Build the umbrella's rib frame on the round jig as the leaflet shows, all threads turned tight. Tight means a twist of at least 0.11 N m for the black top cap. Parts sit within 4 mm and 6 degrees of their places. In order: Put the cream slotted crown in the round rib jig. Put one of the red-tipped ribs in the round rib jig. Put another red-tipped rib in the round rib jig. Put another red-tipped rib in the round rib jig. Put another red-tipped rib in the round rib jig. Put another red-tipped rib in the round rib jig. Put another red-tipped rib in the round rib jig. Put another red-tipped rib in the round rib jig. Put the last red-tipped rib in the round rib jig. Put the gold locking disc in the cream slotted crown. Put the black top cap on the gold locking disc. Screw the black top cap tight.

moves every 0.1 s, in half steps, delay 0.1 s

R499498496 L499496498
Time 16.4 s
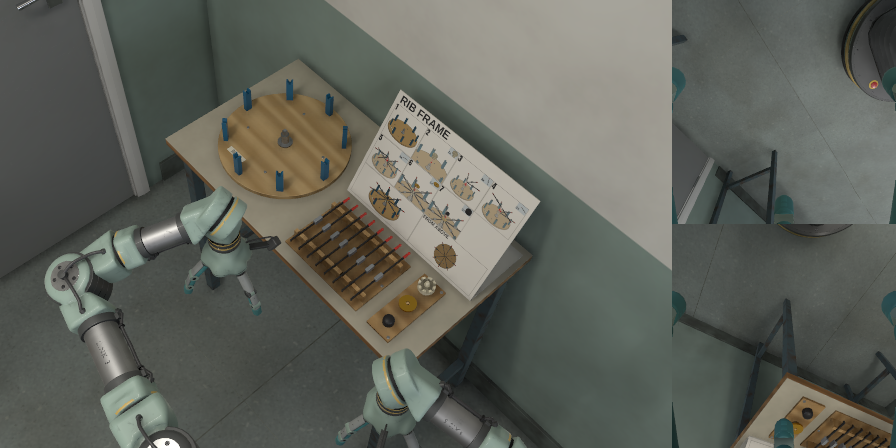C556 R538842370500600500433500574142t500418647i571541647m429541647e589796324 L464838444500600500567500426142t500582647i571459647m429459647e402802420

B500502499
B501506496
L499498498 B501512491
R498498501 B502519486
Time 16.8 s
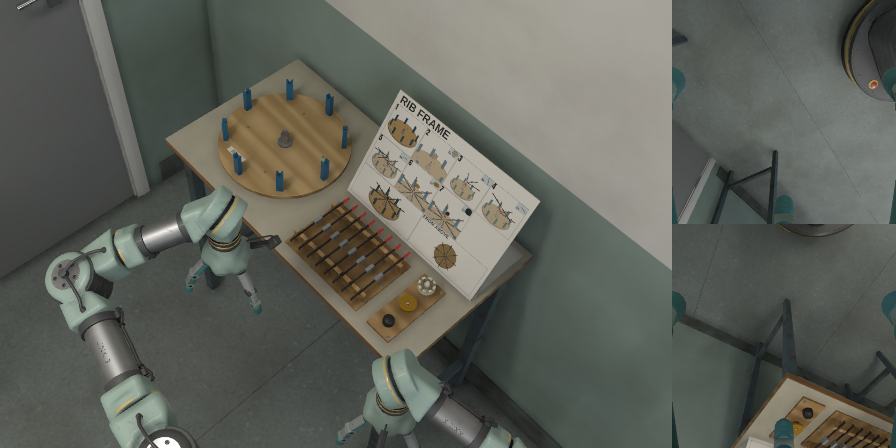C556 R538842371500600500434500575142t500418647i571541647m429541647e588796325 L464837445500600500566500425142t500582647i571459647m429459647e402802423

B503526482
B504532479
B505537475
B506542471
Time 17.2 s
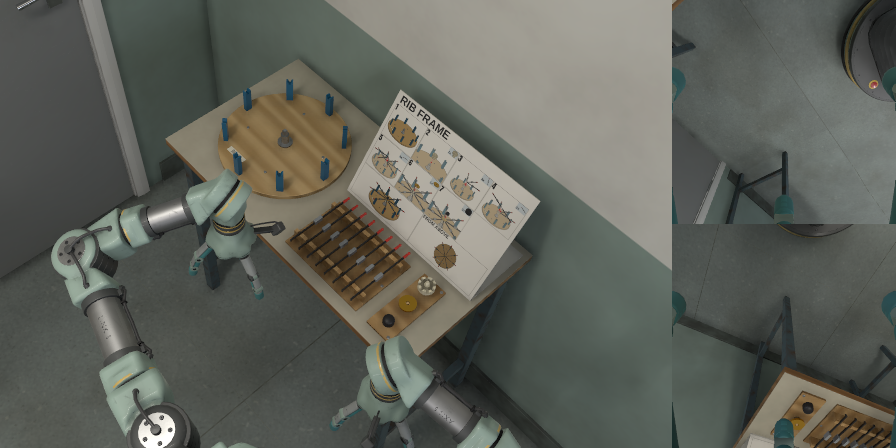C556 R535842378500600500439500579142t500418647i571541647m429541647e582796329 L466838457500600500561500421142t500582647i571459647m429459647e402802438

B507547467
B507551464
B507555461
B508558459
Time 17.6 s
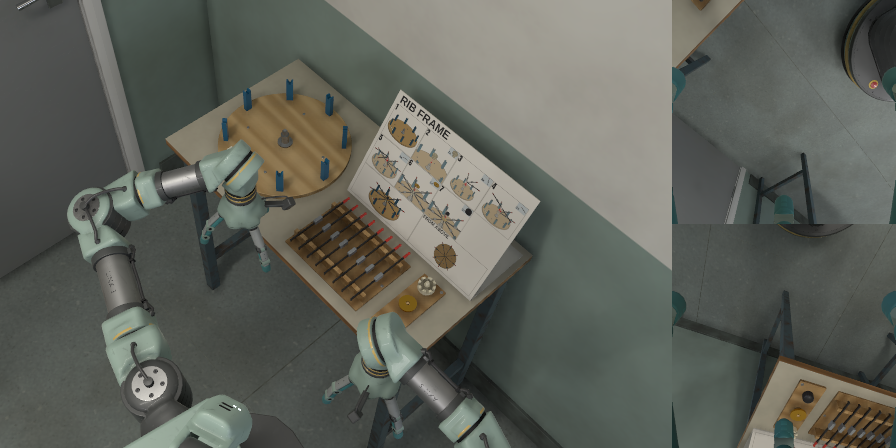C556 R531842390500600500447500585142t500418647i571541647m429541647e573796336 L471838475500600500553500415142t500582647i571459647m429459647e406802463

B509561458
B509562457
B509564456
B510564455
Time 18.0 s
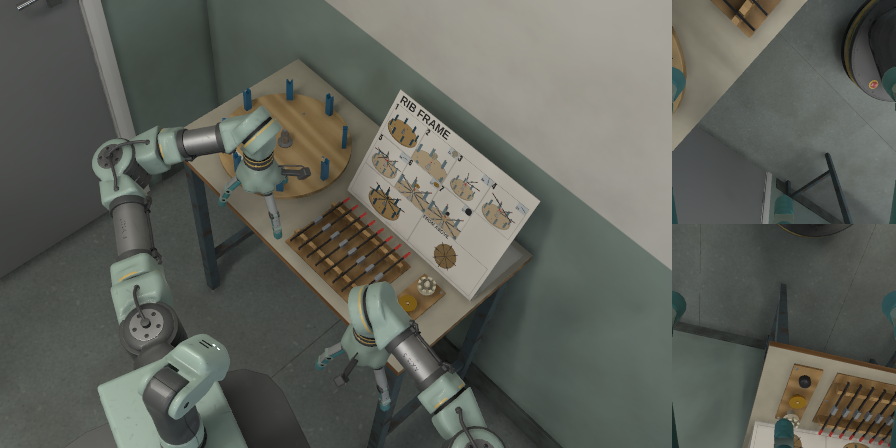C556 R529842405500600500458500591142t500418647i571541647m429541647e564796345 L480838497500600500542500409142t500582647i571459647m429459647e413802492

B510565454
B510564455
B509563456
B509560458
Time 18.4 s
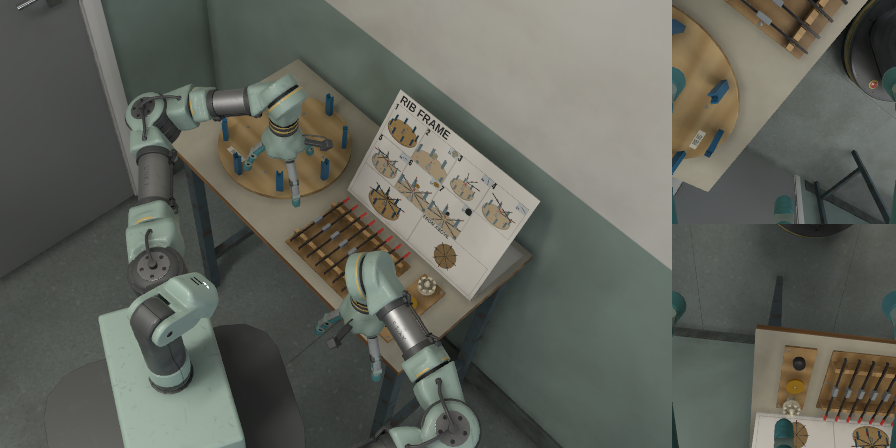C556 R528842420500600500470500595142t500418647i571541647m429541647e555796356 L492838518500600500530500405142t500582647i571459647m429459647e425802522

L499496496 B508558459
B508554462
B507551464
B506547468
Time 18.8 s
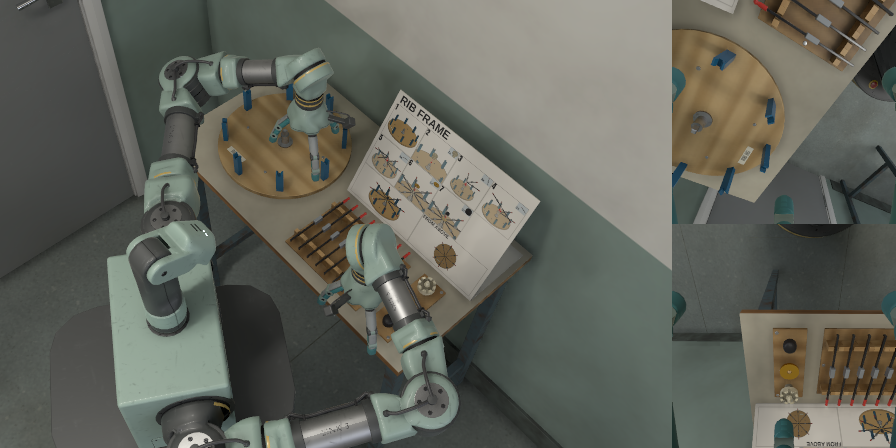C556 R529842433500600500481500598142t500418647i571541647m429541647e549796367 L504838534500600500519500402142t500582647i571459647m429459647e439802546

B505542471
B505536474
B504531478
B503526482
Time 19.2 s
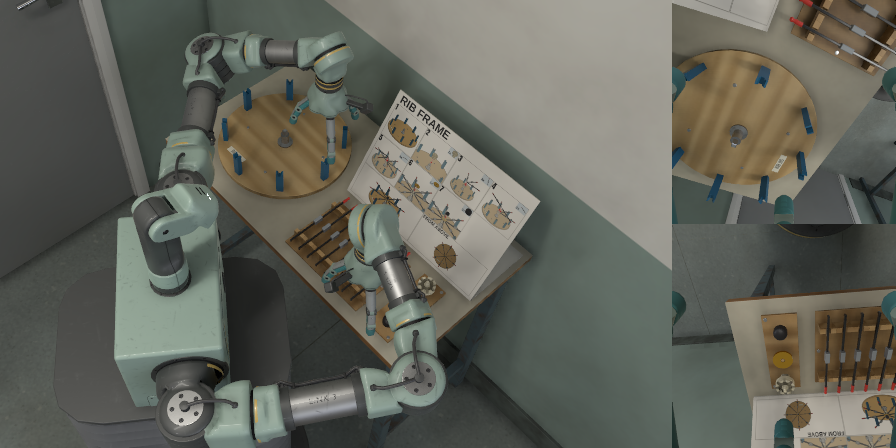C556 R531842442500600500489500599142t500418647i571541647m429541647e545796374 L513838545500600500511500401142t500582647i571459647m429459647e449802562

B502519487
B502513491
hold
hold
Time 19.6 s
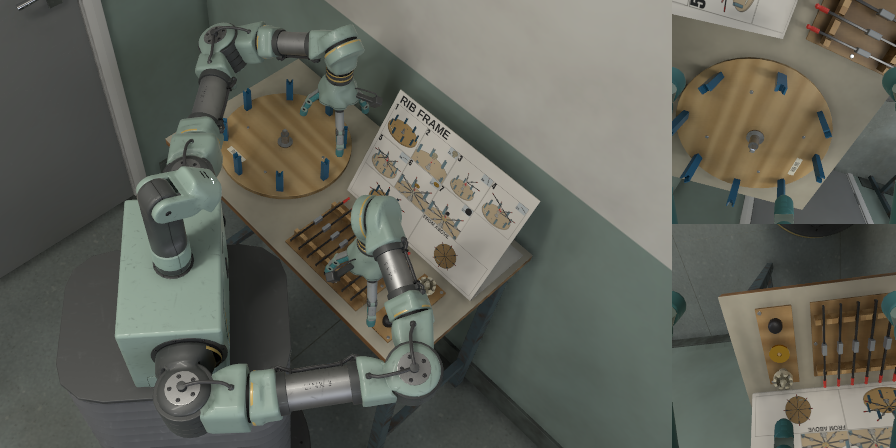C556 R532842446500600500492500600142t500418647i571541647m429541647e544796377 L517838549500600500508500400142t500582647i571459647m429459647e454802568

hold
hold
hold
hold
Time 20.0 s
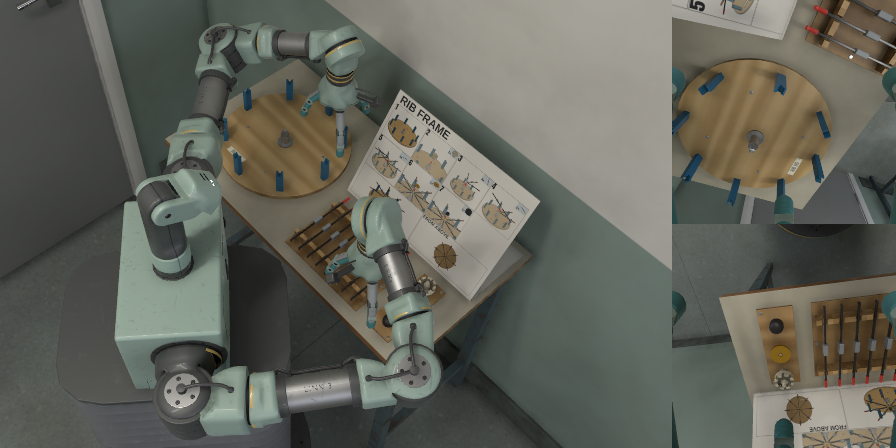C556 R532842445500600500492500600142t500418647i571541647m429541647e544796378 L517838548500600500508500400142t500582647i571459647m429459647e453802567

R498498493 L504502493t500494500i495503500m505503500
R495498482 L510504480t500488500i489506500m511506500
R493498467 L521510462500498500500t500489500i490506500m510506500
R490498454 L529516448500494500500t500491500i491505500m509505500
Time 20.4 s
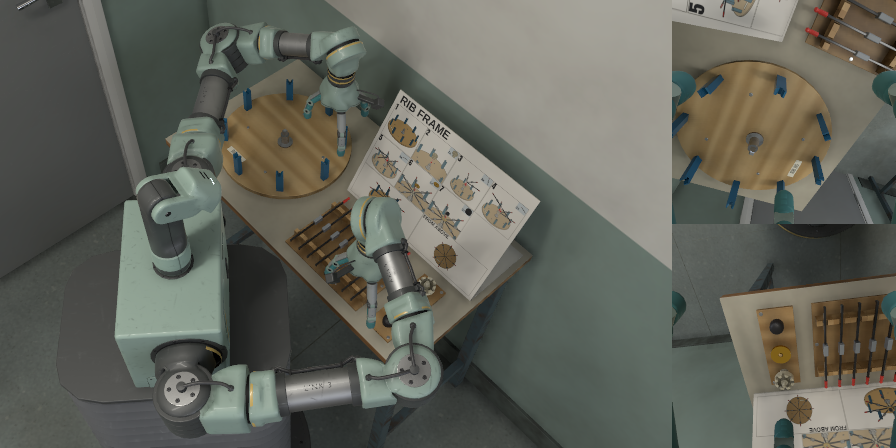C556 R531842443500600500492500600142t500418647i571541647m429541647e544796376 L519839546500600500509500400126t500571647i561465647m439465647e455802567

R488498440 L542524433500490500500t500494500i490506500m510506500
R487496430 L551530423501484498500t500495500i490506500m510506500
R485496421 L558536415501482498500t500495500i491505500m509505500
R484498412 L559538409500478500500t500493500i490506500m510506500
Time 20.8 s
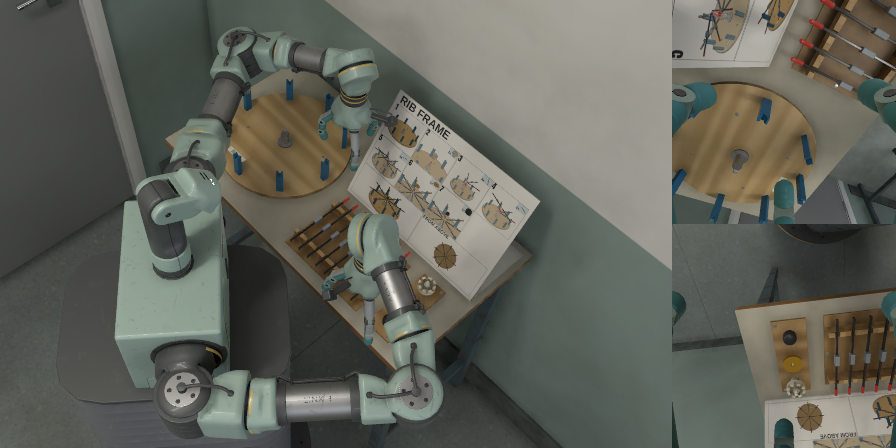C556 R530841432500600500492500600142t500418647i571541647m429541647e545797365 L527844535500600500517500401104t500564647i550471647m450471647e467803565

R483498408 L560538407500476500500t500492500i490506500m510506500
R481498405 L562538407500476500500t500492500i491505500m509505500
R481498405 L562540407501474498500t500492500i496502500m504502500
R481498407 L562540407501474498500t500491500i497501500m503501500
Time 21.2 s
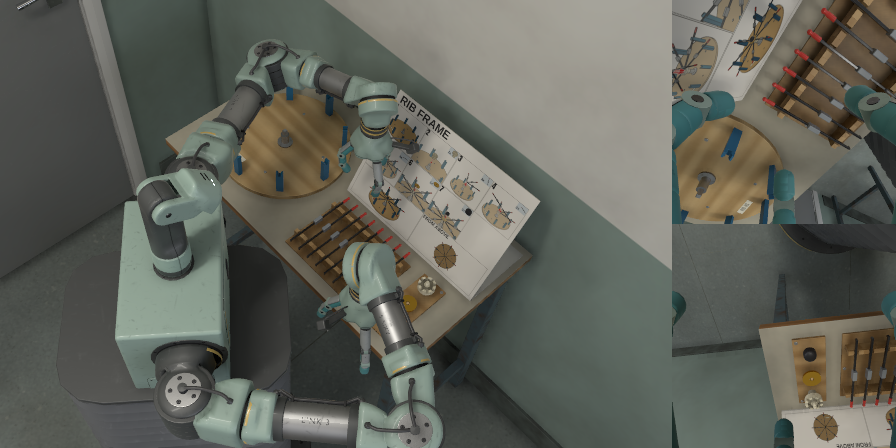C556 R527841417500600500492500600142t500418647i571541647m429541647e543798350 L538851519499600500530500405082t500554647i540477647m460477647e483808559

R484498412 L562542407501474498500t500491500
R484496418 L559542409498474499500t500499500i494504499m506504499
R486498427 L561542409498474499500t500491498i484509496m516509496
R487498438 L559542409500474500500t500498500i501500500m499500500
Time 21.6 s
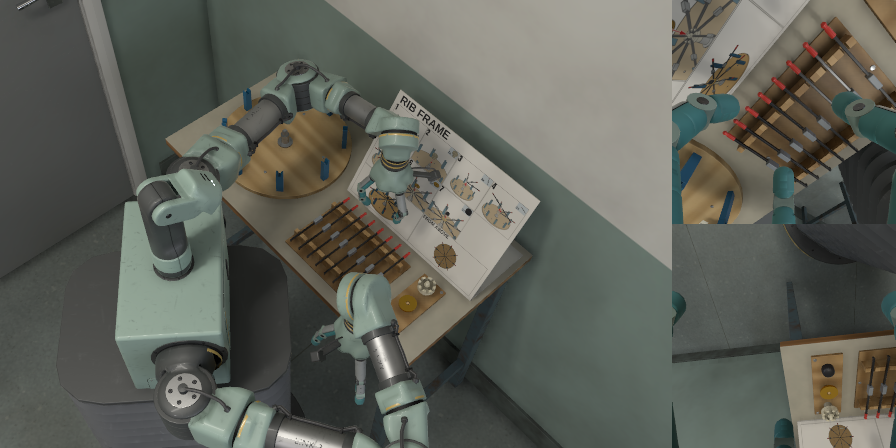C556 R525841403500600500492500600142t500418647i571541647m429541647e539799336 L549859504500600500545500411066t500546647i533481646m467481646e498814550

R489498451 L561542409501474498500t500499500
R492498464 L559544409501474498500
L559546411501476498500
L558548415501478498500
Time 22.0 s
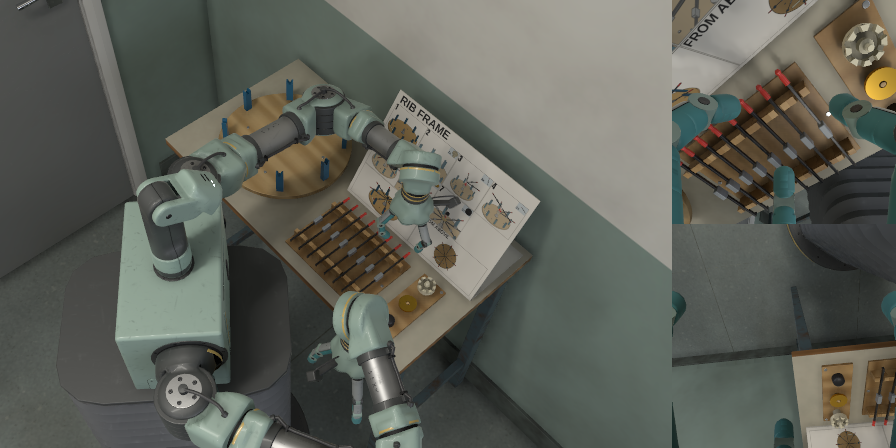C556 R523842396500600500492500600142t500418647i571541647m429541647e536799329 L560867488500600500558500418073t500545647i538478647m462478647e511819538

L551546423500482500500
L545544432500486500500
R498496499 L534540445501490498500
L527534458499492498500e525516455
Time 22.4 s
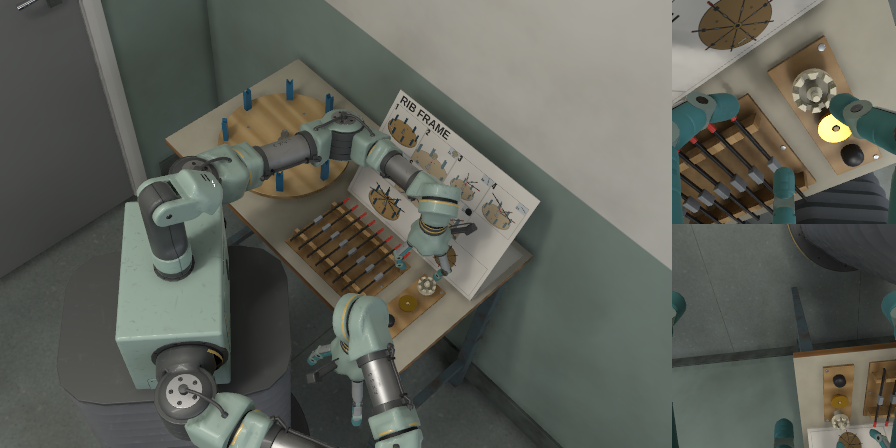C556 R523842396500600500492500600142t500418647i571541647m429541647e536799329 L568875476499600500565501424073t500545647i539478647m461478647e519825526

L517528471e517506471
L509520484e508500486
L504512493
hold
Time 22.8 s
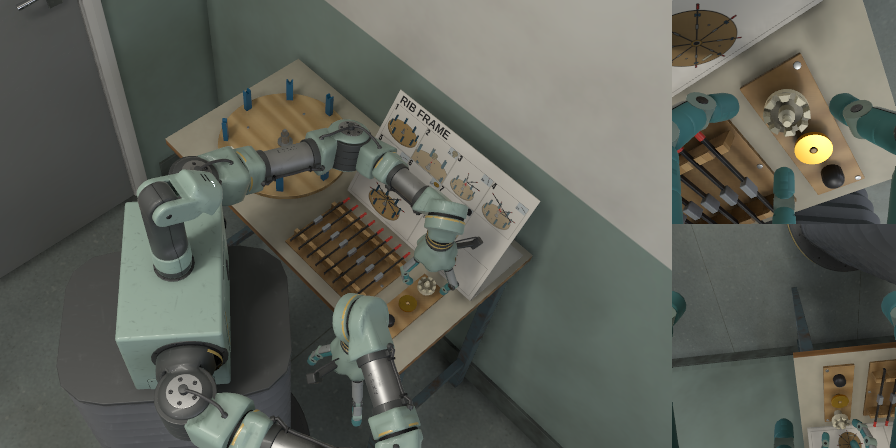C556 R523841396500600500492500600142t500418647i571541647m429541647e536799329 L571880472500600500567500426073t500545647i539478647m461478647e521825522

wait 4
R496498499 L496496501
R494496498 L496494501
hold
hold
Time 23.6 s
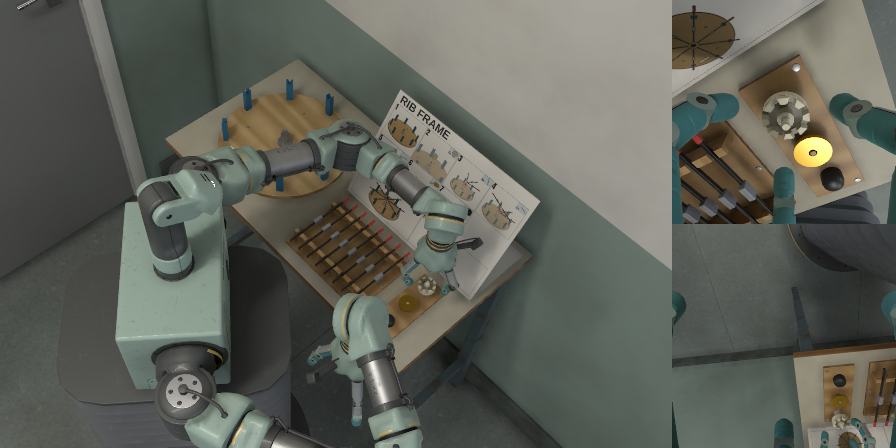C556 R523841395500600500492500600142t500418647i571541647m429541647e536799329 L571880473500600500567500426073t500545647i539478647m461478647e521825523

hold
hold
L497522497t500492500i493504500m507504500
L495544496t500488500i490506500m510506500
L493554496t500488500i489506500m511506500
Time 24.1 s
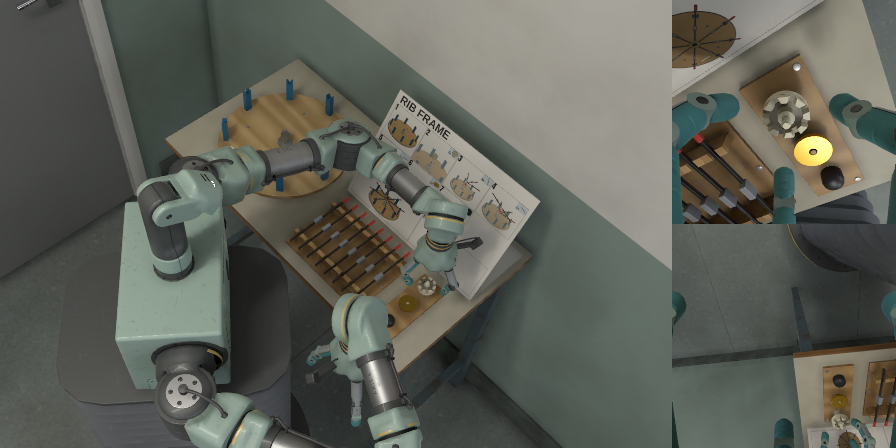C556 R523841395500600500492500600142t500418647i571541647m429541647e536799329 L571881472500600500567500426066t500541647i536479647m464479647e521827522

L494542498t500488500i489506500m511506500
R498498501 L496524499t500497499i496502499m504502499
Lt500493498i491505497m509505497
Lt500499500i499501500m501501500
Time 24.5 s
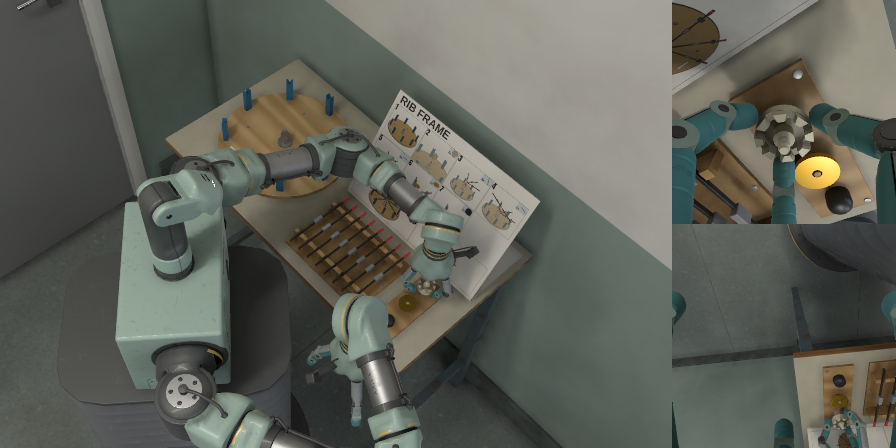C556 R523841395500600500492500600142t500418647i571541647m429541647e536799329 L570889472500600500567500426042t500529646i525485646m475485646e520831522

Lt500494499i493504498m506504498
Lt500490497i488507496m512507496
Lt500487495i484509493m516509493
hold
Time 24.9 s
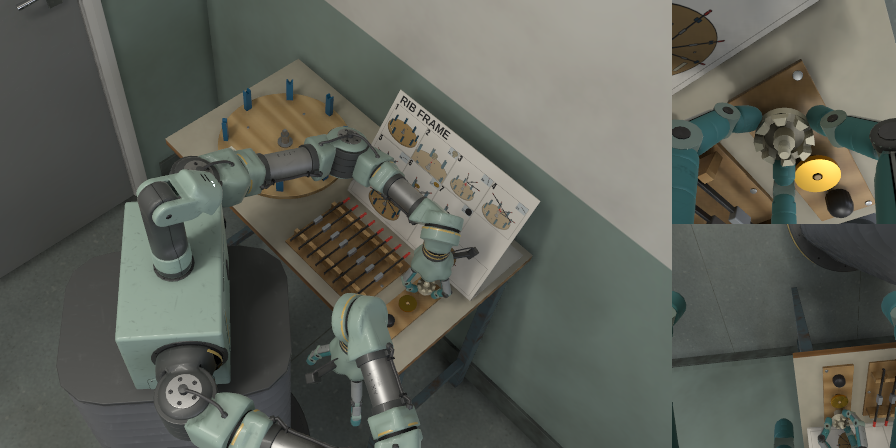C556 R523841396500600500492500600142t500418647i571541647m429541647e536799329 L570889472500600500567500426036t500527646i522487646m478487646e520831522

hold
Lm514508494
L498494499
L498480499
L498464501
L491452508
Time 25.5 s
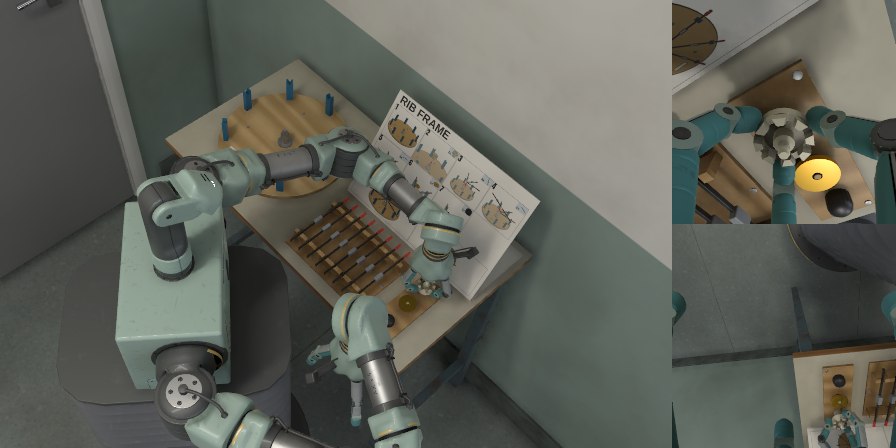C556 R523841396500600500492500600142t500418647i571541647m429541647e536799329 L570887472500600500567500426036t500526646i522486646m478487646e520829522

L482450520
L462450545
L445448569
L425448595
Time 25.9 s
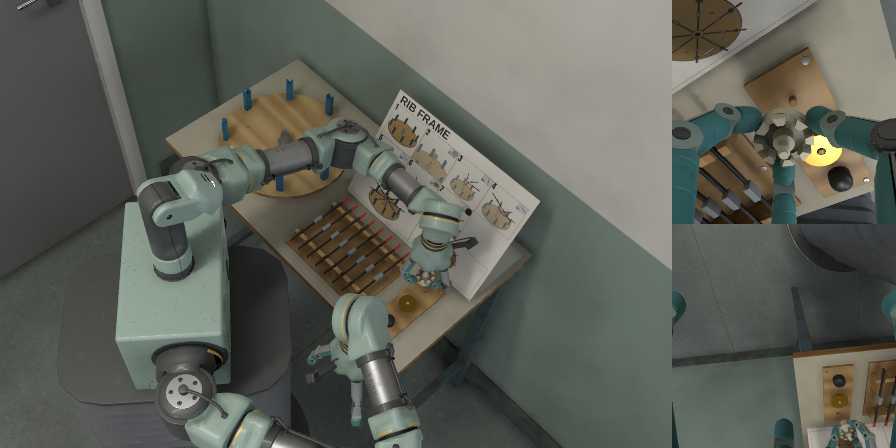C556 R523841395500600500492500600142t500418647i571541647m429541647e536799329 L567879476500600500567500426036t500526646i522486646m478487646e517824530

L415450609
L409456615e407474600
L406460617i486510493e398478594
L406466619
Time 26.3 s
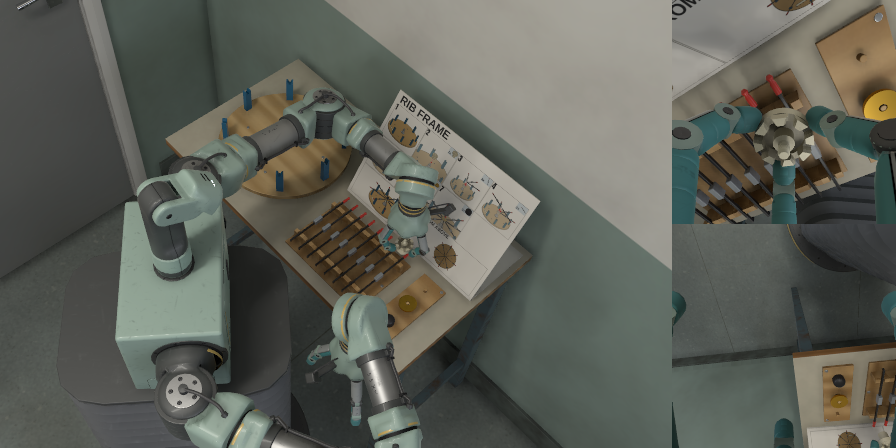C556 R523841396500600500492500600142t500418647i571541647m429541647e536799329 L553871495501600500567499426036t500526646i522486646m478487646e501819547

L406470619
L405474621
L404478618
L403482620
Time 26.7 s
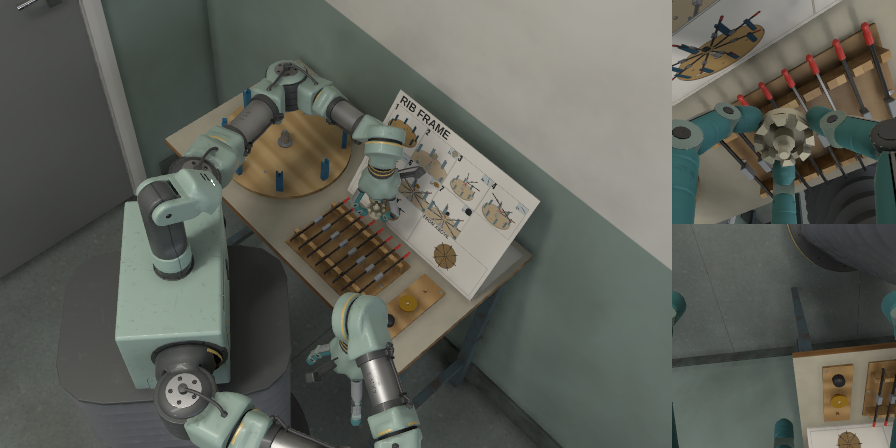C556 R523841396500600500492500600142t500418647i571541647m429541647e536799329 L537867515501600499567499426036t500526646i522487646m478487646e479814561

L403484620
L403488620
L404492618502500501500
L404496618
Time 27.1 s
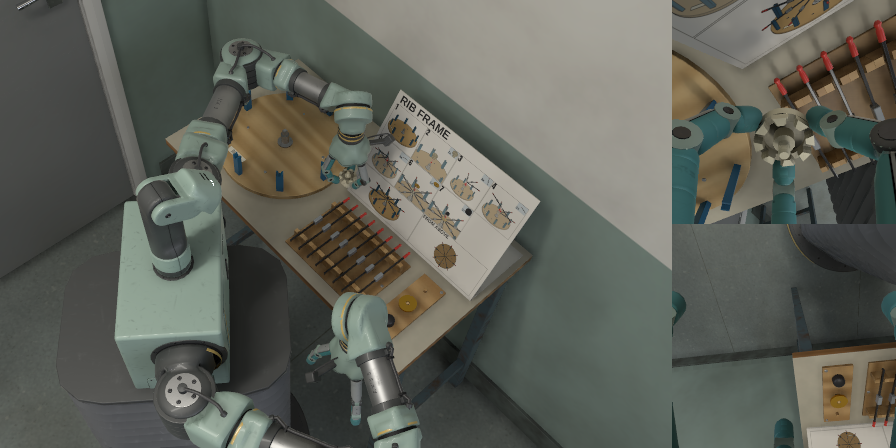C556 R523841396500600500492500600142t500418647i571541647m429541647e536799329 L520865536500600499567499426036t500526646i522487646m478487646e454808568

L405500621
L405504621
L405508621
R499498498 L407514615
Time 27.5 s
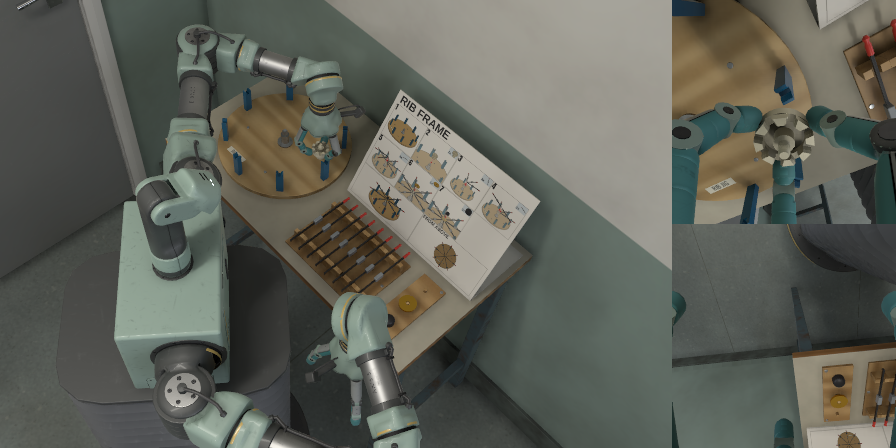C556 R523841396500600500492500600142t500418647i571541647m429541647e536799329 L504866557500600500567500426036t500526646i522487646m478487646e432801567

L410518610e423476484
L423524594e446484486
L436526577e459496490
L455526554e479496494
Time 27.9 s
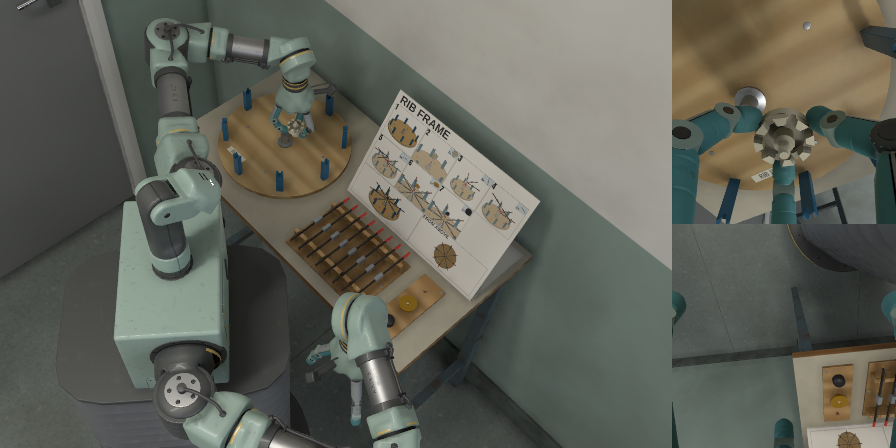C556 R523841396500600500492500600142t500418647i571541647m429541647e536799329 L490869575500600500567500426036t500526646i523487646m478487646e421797565

L472522533e490498497
L485516515e500502500
L495504505502500501500
hold
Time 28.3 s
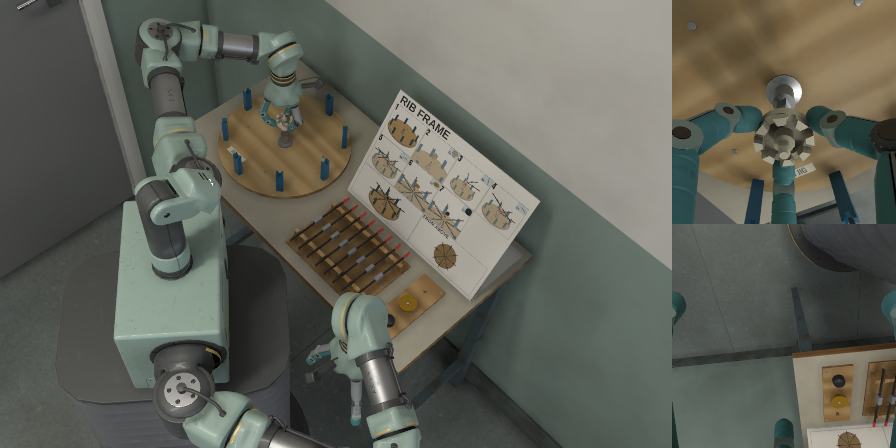C556 R523841396500600500492500600142t500418647i571541647m429541647e536799329 L485874581500600500567500426036t500526646i523487646m478487646e419797564

L499496498
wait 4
L499496496
hold
hold
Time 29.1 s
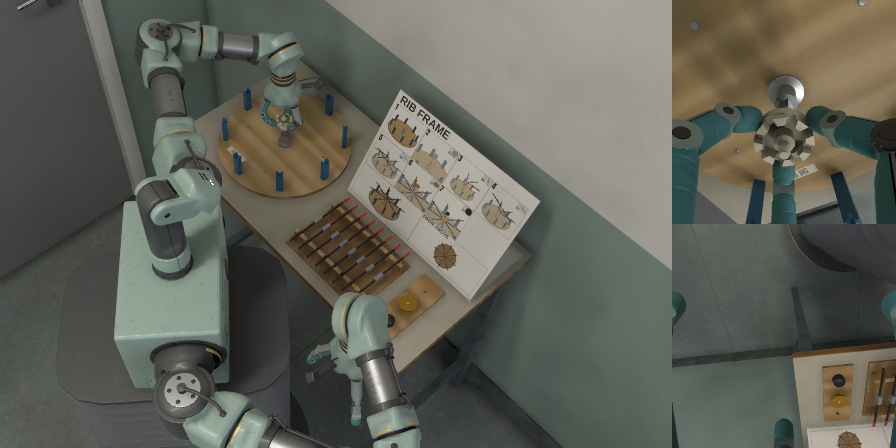C556 R523841396500600500492500600142t500418647i571541647m429541647e536799329 L485873581500600500567500426036t500526646i523487646m478487646e419797564

hold
L499498498
L499502498
L499506496
L499510496500502500500
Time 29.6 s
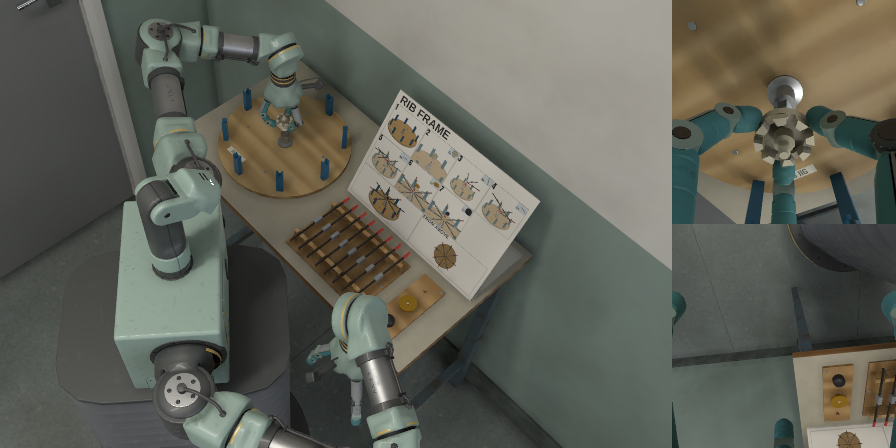C556 R523841396500600500492500600142t500418647i571541647m429541647e536799329 L486874581500600500567500426036t500526646i523487646m478487646e419797564

L499512496
L499512498
L499510498
L499510498
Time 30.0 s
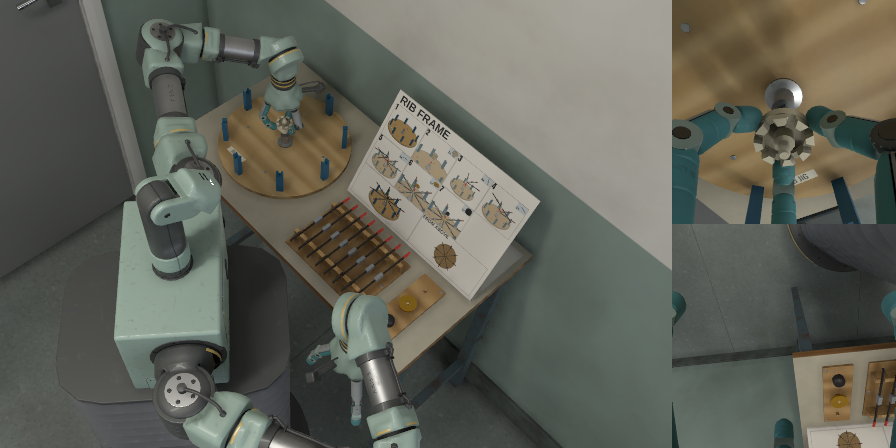C556 R523841396500600500492500600142t500418647i571541647m429541647e536799329 L486876581500600500566500425036t500527646i523487646m478487646e420798564

L499512498
L499512498
L499510498
L499506498
